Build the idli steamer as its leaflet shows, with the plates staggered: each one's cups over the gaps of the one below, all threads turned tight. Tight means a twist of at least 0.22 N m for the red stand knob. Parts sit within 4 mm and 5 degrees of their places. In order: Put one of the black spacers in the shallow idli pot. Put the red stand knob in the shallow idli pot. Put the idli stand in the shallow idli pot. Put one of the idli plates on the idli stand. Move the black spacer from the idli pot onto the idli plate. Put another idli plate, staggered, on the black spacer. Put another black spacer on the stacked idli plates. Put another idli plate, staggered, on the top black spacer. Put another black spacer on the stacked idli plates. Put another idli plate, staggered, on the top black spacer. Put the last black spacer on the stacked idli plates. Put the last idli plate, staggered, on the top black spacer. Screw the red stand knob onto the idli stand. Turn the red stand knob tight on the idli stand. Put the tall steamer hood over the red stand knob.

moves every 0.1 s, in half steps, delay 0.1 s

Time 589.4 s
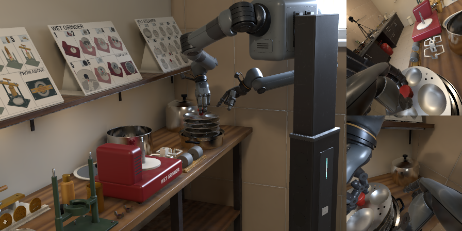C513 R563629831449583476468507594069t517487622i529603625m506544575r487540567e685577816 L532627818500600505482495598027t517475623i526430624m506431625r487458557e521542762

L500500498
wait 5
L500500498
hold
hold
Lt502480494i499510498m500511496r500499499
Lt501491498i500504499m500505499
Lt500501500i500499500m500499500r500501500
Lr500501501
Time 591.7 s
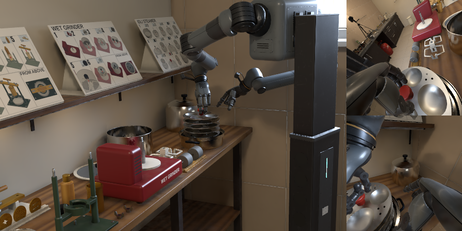C513 R563630831449583476468507594070t517487622i529604624m506544575r487540567e685577816 L532627817500600505482495598046t517485624i526423624m506422625r487460566e520542762

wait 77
R489492506t500510502i500497501 L502484500
R473486516t500516502i499491501 L502466500500498500500
R452476533500500502500t500518502i499489501 L498450500500490500500
R434470550502498502500t500514501i499490500 L498444498500480500500
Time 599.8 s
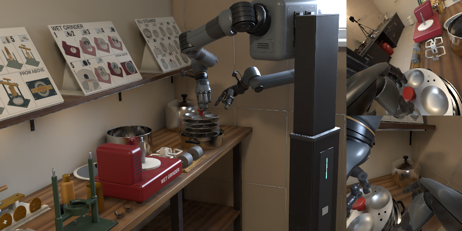C513 R559628834449582476468507594056t517498623i528597626m506544575r487540567e682577818 L532622817499600505481495598046t517485624i526423624m506422625r487460566e519541761

R423470569502498502500t500506500e431496552 L501460496500462498500
R419474581499498504500t500507500i500495499e427490555 L503484494500444498500e479496477
R421478591499498504500i499491499e425486551 L503498492500436500500e478500470
R425484594501498504500t500503500i500501500e424480545 L503498492500436500500e477504464
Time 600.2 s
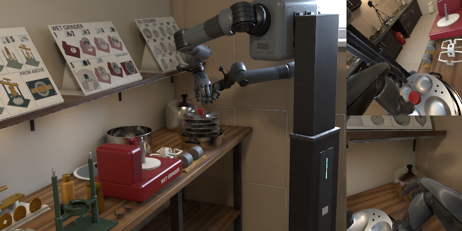C513 R542622850447581475466506594040t517509624i527588625m506544575r487540567e668577828 L533615816498600505450494586046t517485624i526423624m506422625r487460566e514538757

R429486596t500509499i500495500m500500498r500500498e423476541 L503496492500438498500e478506460
R430488597501500504500t499500500m500500501r500499500e422472536 L503496490500438498500e476504456
R430490599501500504500t500501500i500494500m500501500r500500499e418468534 L503496492500436498500e475502452
R436492601501500504500t500508499i499488498m500500498r500500498e417462530 L501496494502436498500
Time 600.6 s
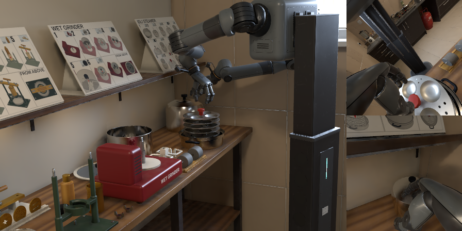C513 R526619871445580475465505593032t517514624i527583625m506544574r487540566e651572837 L534614815496600503415495553046t517485624i526423624m506422625r487460566e509538748

R451492608501498504500t500499500i500499500m500500501r500500501 L501496492502438500500
R470494613501498504500t500497500m500500501 L503496492500438500500
R498498607501500504500m500500502r500500502 L503496492500436498500
R522500594501500504500i500502500 L503496492502436498500
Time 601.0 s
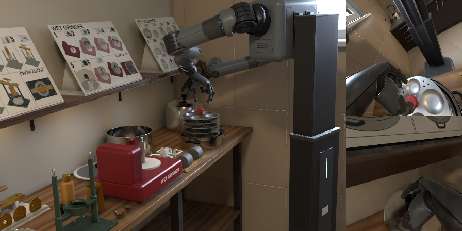C513 R516617895443578474463504593032t517514624i527580625m506544575r487540567e633562844 L534614813494600501400494507046t517485624i526423624m506422625r487460566e504539736

R528502567502500502500 L505494493502438498500
R524500542 L505494493500438498500e488488446
R513500518 L503496490500438498500e490486448
R503500505 L498500488500438498500e492488444
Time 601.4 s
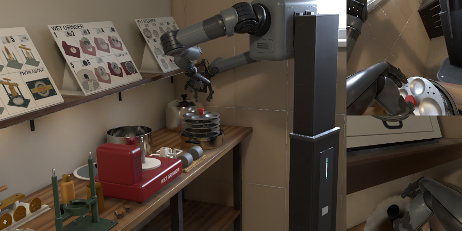C513 R521617908442577475463503593034t517512624i527581625m506544575r487540567e630555848 L535612812495600499408495460046t517485624i526423624m506422625r487460566e501537724

L479508481501438494500
L459518476502438490500
L450524470500438488500
L448526470500438486500
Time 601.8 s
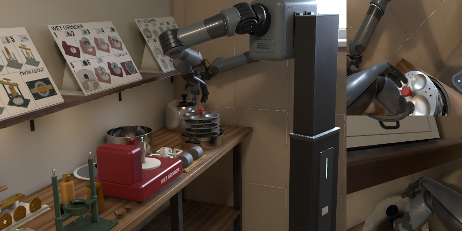C513 R521618908442578475463503593034t517512624i527581625m506544575r487540567e630555848 L529615808501600497437498423046t517485624i526423624m506422625r487460566e500536711

L450526470502438486500
L452526470502440486500
R502500500 L452524470500440486500
L452526470500438486500
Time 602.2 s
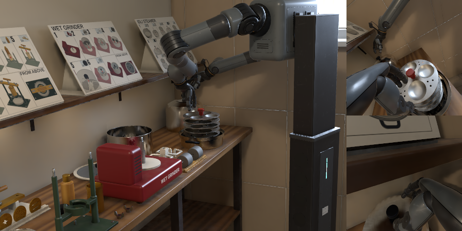C513 R521618908442578475463503593034t517512624i527581625m506544575r487540567e630555848 L518621801513599501479503402046t517485624i526423624m506422625r487460566e503537698

L452526470500438486500
L452526468500438486500
L450526468500438486500
L450528468500438486500
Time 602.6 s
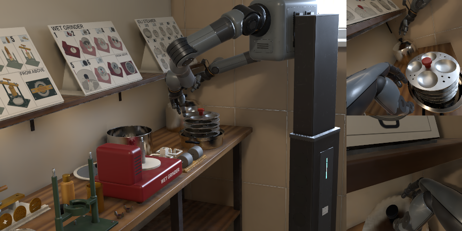C513 R521618908442578475463503593034t517512624i527581625m506544575r487540567e630555848 L508626795522597508526502403046t517485624i526423624m506422625r487460566e509544687

L450528470500438486500
L450528470500442488500
L459522476499454492500
L474514484501470496500
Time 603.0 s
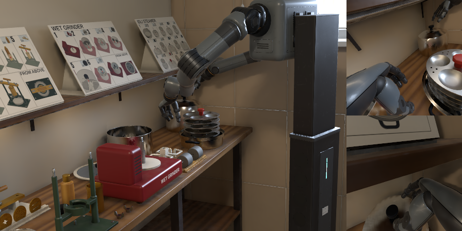C513 R521618908442578475463503593034t517512624i527581625m506544575r487540567e630555848 L497631789526595519564498424046t517485624i526423624m506422625r487460566e519555679

L487508492500486498500
hold
hold
hold
R490510497
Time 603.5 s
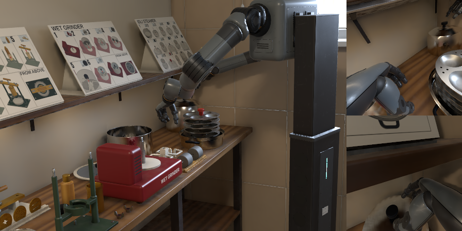C513 R521618908442578475463503593034t517512624i527581625m506544575r487540567e630555848 L495633788526594522571497430046t517485624i526423624m506422625r487460566e523558677

R483524493
R473534490
R469538489
R475530490
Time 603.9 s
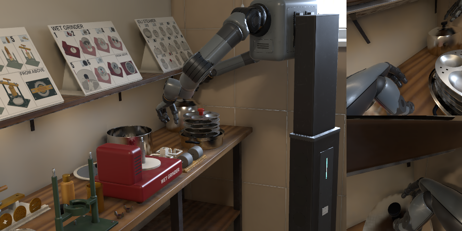C513 R518622907442577475463503593034t517512624i527581625m506544575r487540567e623555845 L495633788525594522571497430046t517485624i526423624m506422625r487460566e523558678

R485524492500500500500
R491522491e445476477
R494510497e452472481
R497496506e473484490
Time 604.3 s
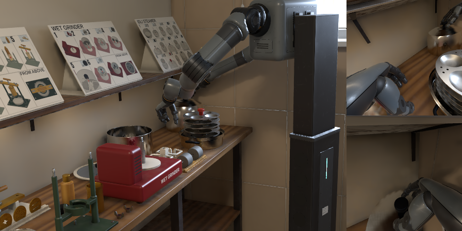C513 R514629904442577474462503593034t517512624i527581625m506544575r487540567e611552839 L495633788526594522571497430046t517485624i526423624m506422625r487460566e523558678

Re491496495
hold
hold
R502496502t500506500i500495500
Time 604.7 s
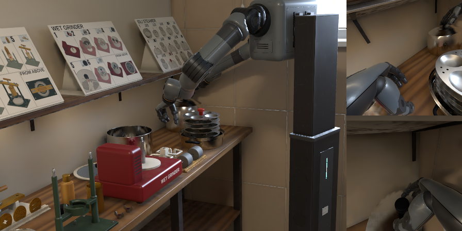C513 R513628905442577475463502593034t517511624i527581625m506544575r487540567e607550837 L495633788526594522571497430046t517485624i526423624m506422625r487460566e523558677

R501494504
Ri500495500
Rt500504500i500495500
Rt500503500i500494500
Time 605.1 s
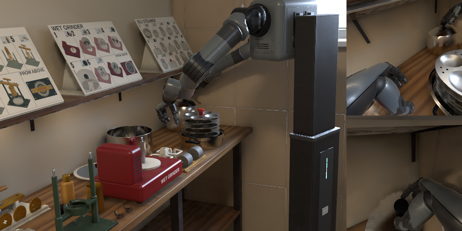C513 R514627905442577475463502593027t517517624i526576625m506544575r487540567e607550838 L495633788526594522571497430046t517485624i526423624m506422625r487460566e523558677

Rt500503500i500494500
Rt500504500i500494500
Rt500504500i500494500
Rt500504500i500494500
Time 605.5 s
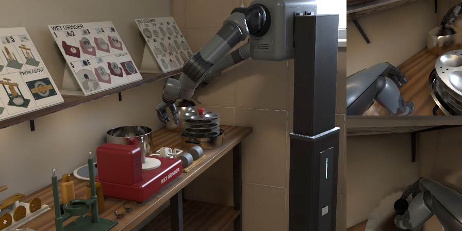C513 R514627905442577475463502593020t517520624i526570625m506544575r487540567e607550838 L495633788526594522571497430046t517485624i526423624m506422625r487460566e523558677

R498500498t500505500i500494500
R497500491t500501500i500498500e514514502
R502492498t500505499i499493498m500500499r500500499e533528507
R512486504t501508498i499489496m500500497r500500497e554534518
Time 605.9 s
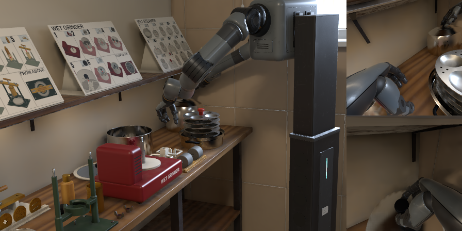C513 R513628905442577474463503593015t517524624i525566626m506544575r487540567e608551838 L495633788526594522571497430046t517485624i526423624m506422625r487460566e523558678

R518482501t501512497i499486495e565530524
R511484496502500502500t503514496i499486495m500500497r500500497e546516517
R507486497t503516496i499486495m500500497r500500497e519508507
Rt504517496i499484494m500500497r500500497e506504501
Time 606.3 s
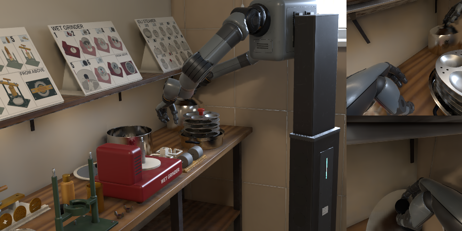C513 R516626905442578475463503593013t515525623i525563624m506544572r487540564e619557842 L495633788526594521571497430046t517485624i526423624m506422625r487460566e523558677

Rm500500497r500500497
Rm500500497r500500497
R500496500m500500497
Rm500500497r500501497
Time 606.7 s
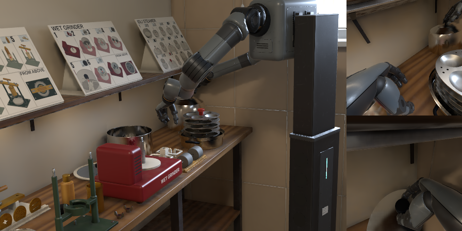C513 R516625904442578475463502593011t515526623i525563624m506544568r487540560e620557841 L494633788526594521571497430046t517485624i526423624m506422625r487460566e523558678

Re494510489
R502496500t505516496m500500497
Re490512484
Rm500501498r500501499
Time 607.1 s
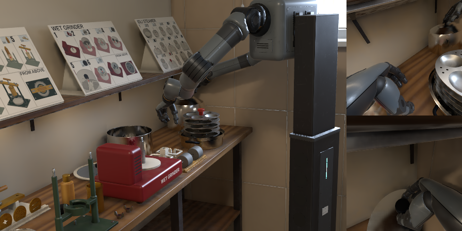C513 R516625905442577475463503593011t515526623i525563624m506544565r487541557e619558840 L495633788526594521571497430046t517485624i526423624m506422625r487460566e523558678

R502498500e489512482
Re487510482
hold
hold
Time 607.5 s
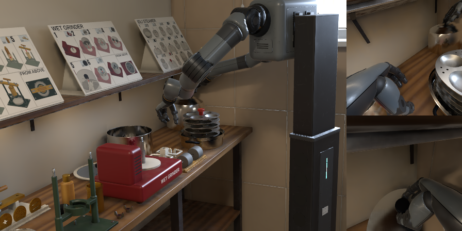C513 R516625905442577474463503593011t516526623i525562624m506545563r487542556e616561836 L495633788526594521571497430046t517485624i526423624m506422625r487460566e523558677

hold
R507494495
R516492490
R531490484
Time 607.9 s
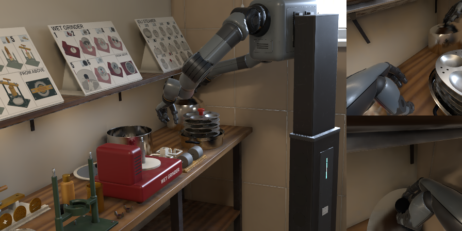C513 R516625904442577474463503593011t516526623i525562624m506545563r487542556e617562836 L494633788526594521571497430046t517485624i526423624m506422625r487460566e523558677

R542482476498500500500
R556472466
R562464455498500500500
R565452447498498500500
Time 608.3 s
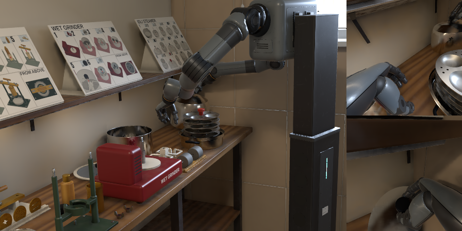C513 R524622899442578474463504593009t517528622i525561623m506545563r487542556e632571833 L495633788526594521571497430046t517485624i526423624m506422625r487460566e523558677

R563440443
R557432442
R552428441498498500500e569512484
R550424441e563506487
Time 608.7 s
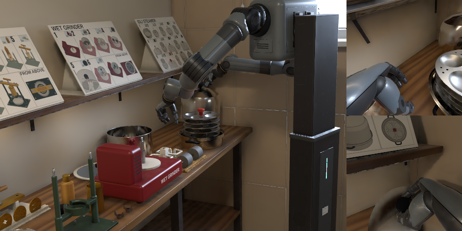C513 R538611888443578474463504593009t517528622i525561623m506545563r487542556e650579827 L495633788526594521571497430046t517485624i526423624m506422625r487460566e523558678

R548424441e557504485
R547424443
R548424441500496500500
R546424438
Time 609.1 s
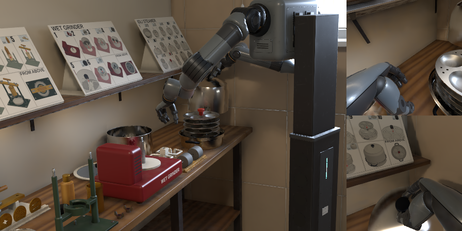C513 R549595875443577473463505593009t517528622i525561623m506545563r487542556e663580824 L495633788526594521571497430046t517485624i526423624m506422625r487460566e523558678

R540426435
R525432427498496500500
R509440416
R488452409
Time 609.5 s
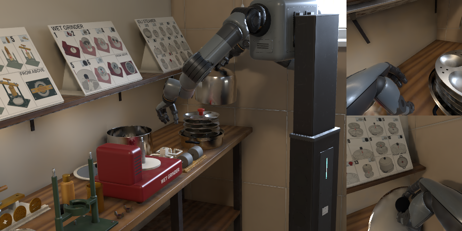C513 R557579861443577473462505592009t517528622i525561623m506545563r487542556e670581820 L495633788526594521571497430046t517485624i526423624m506422625r487460566e523558678

R468466408
R449480411
R438490414
R436496417e440508497
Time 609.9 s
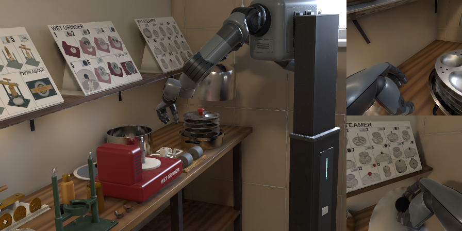C513 R551572842443577472462505592008t517528622i525561623m506545563r487542556e663583818 L495633788526594521571497430046t517485624i526423624m506422625r487460566e523558678

R438500420e440504495
R443508426498498502500e447506488
R451518436e460506484
R467538454500498500500
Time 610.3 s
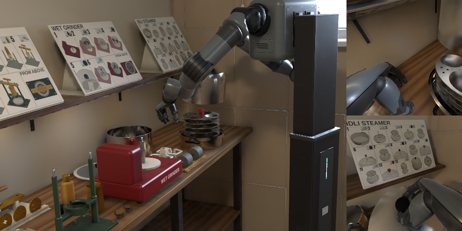C513 R537573825443577471461505592008t517528622i525561623m506545563r487542556e650585816 L495633788526594521571497430046t517485624i526423624m506422625r487460566e523558678

R484552475
R495560491
R502558500
R504556501
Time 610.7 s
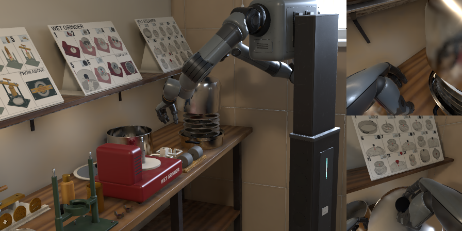C513 R532584818444578471460505592008t517528622i525561623m506545563r487542556e650586813 L494633788526594522571497430046t517485624i526423624m506422625r487460566e523558678

R502554500e525502496
R502556500t501513497i499487496r500501500e523502497
R502552500e519502493
R502552500e516502490
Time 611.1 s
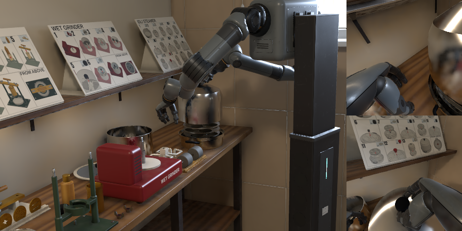C513 R532596818444577471460506591008t518528622i525561624m506545563r486542556e655587811 L495633788526594522571497430046t517485624i526423624m506422625r487460566e523558678

R502544500e513502492
R502532500e509502493
R502518500e505500497
R502508500
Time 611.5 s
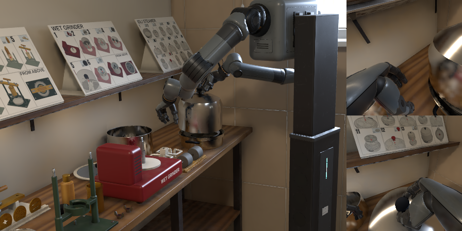C513 R532606818444577471460506591008t517528622i525560624m506545563r486543556e658587809 L495633788526594522571497430046t517485624i526423624m506422625r487460566e523558678

hold
hold
hold
hold
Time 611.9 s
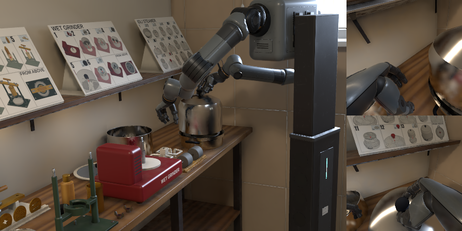C513 R532608818444577470460506591008t518528623i525561624m506545563r486543556e658587809 L495633788526594522571497430046t517485624i526423624m506422625r487460566e523558678

hold
hold
R502494500
Rt500513496
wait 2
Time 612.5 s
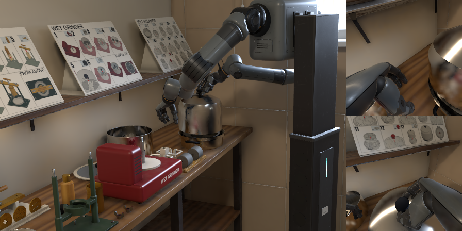C513 R532607818444577470460506591009t518528623i525561624m506545563r486543556e658587809 L495633788526594522571497430046t517485624i526423624m506422625r487460566e523558678

hold
hold
R502500498
R503502494
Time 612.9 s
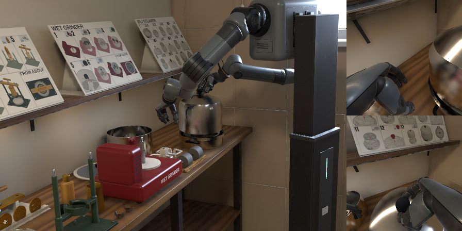C513 R532607818444577471460506591008t516528622i525560624m506545563r486543556e658587809 L495633788526594522571497430046t517485624i526423624m506422625r487460566e523558678

R506502489502500500500
R508502485
R508502487
R505502491t504512497
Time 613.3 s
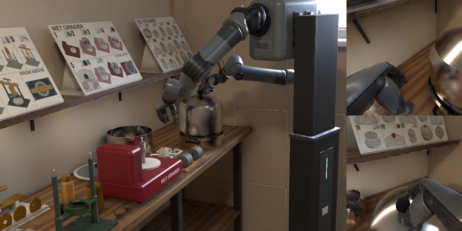C513 R533609816444577471460505592008t515529622i525560624m506545563r486543556e659587808 L495633788526594521571497430046t517485624i526423624m506422625r487460566e523558678

hold
hold
hold
hold
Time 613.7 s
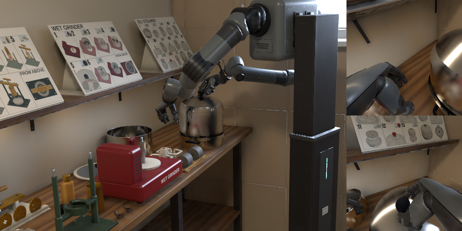C513 R534609815444577471460505592008t516528622i525560624m506545563r486543556e660588807 L495633788526594522571497430046t517485624i526423624m506422625r487460566e523558678

hold
R502498498
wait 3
R500496502498500500500
R497494504
R495492509496500499500
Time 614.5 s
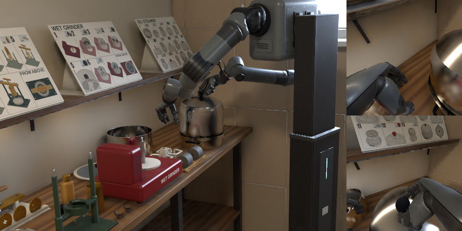C513 R534609815444577471460506592008t516528622i525560624m506545563r486543556e660588807 L495633788526594522571497430046t517485624i526423624m506422625r487460566e523558678

R494492511494500497500t504513497i499487495
R495492509494500497500
R497494508
R499496504
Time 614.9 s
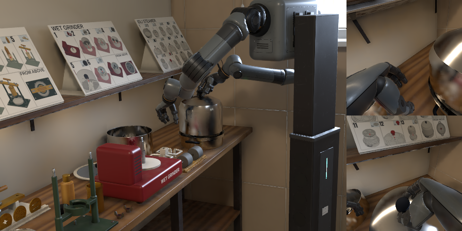C513 R532609817445577468460510591008t516528622i525560624m506545563r486543556e658587808 L495633788526594522571497430046t517485624i526423624m506422625r487460566e523558678

R500496500
hold
hold
R502498498
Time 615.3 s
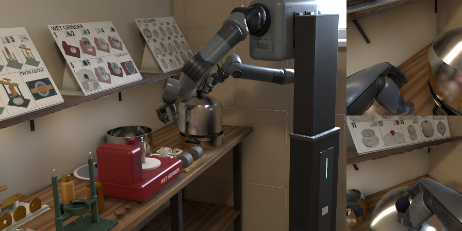C513 R532608817445577468460510591008t516528622i525560624m506545563r486543556e657587809 L495633788526594522571497430046t517485624i526423624m506422625r487460566e523558678

R505498495
R505500491
R506500489
R505500491
R505500495
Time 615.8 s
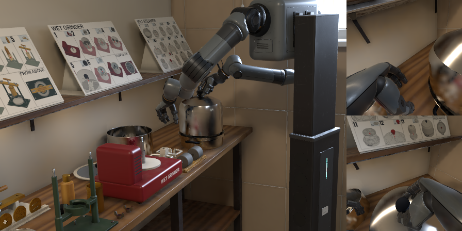C513 R532609816445577467460510591008t516528622i525560624m506545563r486543556e658588808 L495633788526594522571497430046t517485624i526423624m506422625r487460566e523558678

hold
hold
R502496500
hold
hold
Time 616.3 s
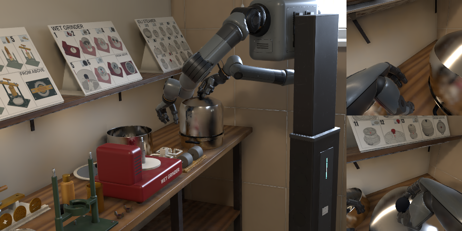C513 R533609815445577467460510591008t516528622i525560624m506545563r486543556e658588807 L495633788526594522571497430046t517485624i526423624m506422625r487460566e523558678

R502500498
R502504498
R502506498
R502508498
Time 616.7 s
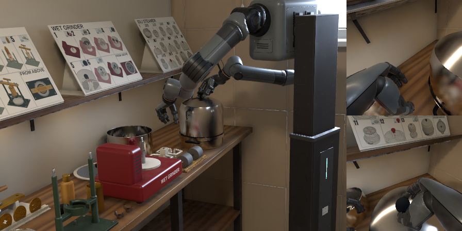C513 R533610815445577468460510591008t516528622i525560624m506545563r486543556e659588807 L495633788526594522571497430046t517485624i526423624m506422625r487460566e523558678

R500510500
R500510500
R502508500
R502506500t505514497e503498505
